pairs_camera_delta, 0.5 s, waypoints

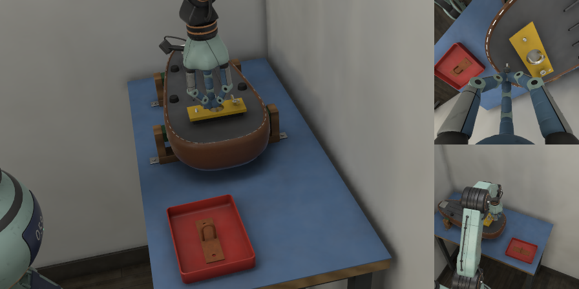R -12 -91 1143, 11 82 57, 81 -40 43, 0, tips 0 -8 146, 7 5 147, -6 3 145. Base. Camera 767, -10 -82 -57

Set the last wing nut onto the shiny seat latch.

position x=-16 y=-20 z=+27 rotation rx=-6.1 ry=-47.2 rz=-32.6 grip=+1 thumb thumb_x=+0 thumb_y=+9 thumb_z=-5 index index_x=-11 index_y=-9 index_z=-7 middle middle_x=+10 middle_y=-5 middle_z=-6 | base forward=+0 left=+0 turn_left=+0.0
